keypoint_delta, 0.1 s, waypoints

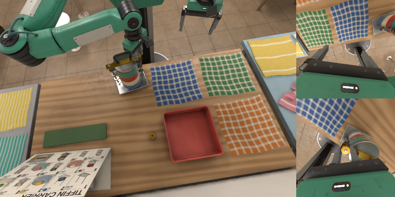R -83 534 433, 1 100 1, -57 1 -82, 28. L 171 433 470, -1 100 0, -98 -1 22, 110. Base. Camera 763, -6 93 36, 100 6 0

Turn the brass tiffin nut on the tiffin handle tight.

R500500500507500513492500489 L500500500499500500500500501 B500499500
